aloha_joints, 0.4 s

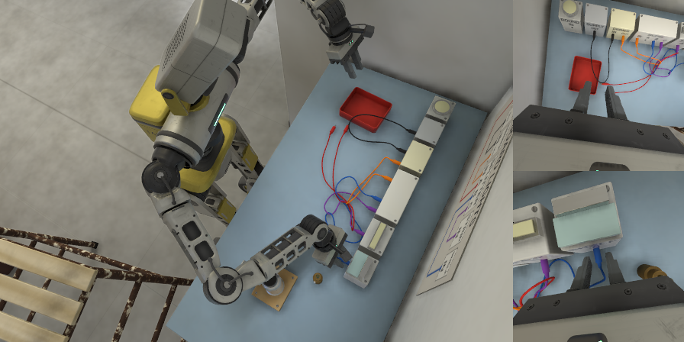R joints 70 40 -97 97 -136 66 80, 523 -182 47, 46 -7 -89, -16 -99 0, 27. L joints 71 90 -60 128 -93 75 24, 392 333 270, 43 -11 -90, -26 -97 0, 27. Torso joints 471. Base. Camera 525 -426 1274, -27 32 -91, 92 37 -14
[1.244, 1.571, -1.040, 2.240, -1.631, 1.310, 0.426, 0.24, 1.228, 0.691, -1.688, 1.689, -2.380, 1.151, 1.397, 0.24, 0.471, 0.000, 0.000, 0.000]

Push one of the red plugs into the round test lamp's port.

[1.260, 1.521, -1.015, 2.300, -1.728, 1.414, 0.711, 0.24, 1.309, 0.795, -1.681, 1.918, -2.337, 1.213, 1.346, 0.24, 0.471, 0.000, 0.000, 0.000]
